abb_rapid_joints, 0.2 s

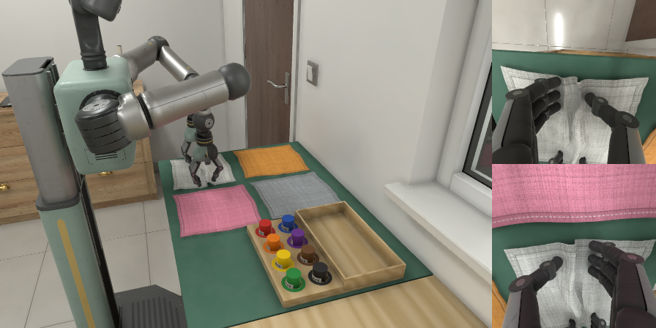R joints 101 -10 -112 103 -64 6 22, 349 108 18, -2 0 -100, -100 0 2, 39, tips 0 -27 144, 23 31 146, 0 30 146, -23 29 146. L joints 107 63 -126 136 -71 -9 -22, 343 295 17, -2 1 -100, 100 -1 -2, 37, tips 0 26 143, 23 -29 146, 0 -29 146, -23 -28 146. Torso joints 678. Base. Camera 173 -1131 721, 23 86 -46, 96 -27 -2
T_ROB_R: MoveAbsJ [101.2,-9.8,-112.0,103.4,-63.6,6.4,22.3], vmax, fine, tool0;
T_ROB_R: g_MoveTo 39.0;
T_ROB_R: Set_thumb [0.0,-27.0,143.9];
T_ROB_R: Set_index [23.0,31.4,146.5];
T_ROB_R: Set_middle [0.0,29.7,146.3];
T_ROB_R: Set_ring [-23.0,29.5,146.4];
T_ROB_L: MoveAbsJ [107.3,62.9,-126.3,135.9,-70.8,-8.6,-21.8], vmax, fine, tool0;
T_ROB_L: g_MoveTo 37.4;
T_ROB_L: Set_thumb [0.0,25.9,143.3];
T_ROB_L: Set_index [23.0,-28.6,146.2];
T_ROB_L: Set_middle [0.0,-29.2,146.2];
T_ROB_L: Set_ring [-23.0,-28.2,145.9];
Set_torso [678.1];
Set_base [0.0,0.0,0.0];

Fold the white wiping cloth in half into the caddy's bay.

T_ROB_R: MoveAbsJ [101.1,-10.0,-112.3,103.4,-63.5,5.8,22.4], vmax, fine, tool0;
T_ROB_R: g_MoveTo 33.5;
T_ROB_R: Set_thumb [0.0,-23.0,143.9];
T_ROB_R: Set_index [23.0,26.4,146.5];
T_ROB_R: Set_middle [0.0,25.7,146.3];
T_ROB_R: Set_ring [-23.0,26.5,146.4];
T_ROB_L: MoveAbsJ [107.1,63.0,-126.4,135.6,-70.3,-9.3,-22.1], vmax, fine, tool0;
T_ROB_L: g_MoveTo 32.0;
T_ROB_L: Set_thumb [0.0,23.9,143.3];
T_ROB_L: Set_index [23.0,-23.6,146.2];
T_ROB_L: Set_middle [0.0,-23.2,146.1];
T_ROB_L: Set_ring [-23.0,-23.2,145.9];
Set_base [0.0,-0.1,0.0];
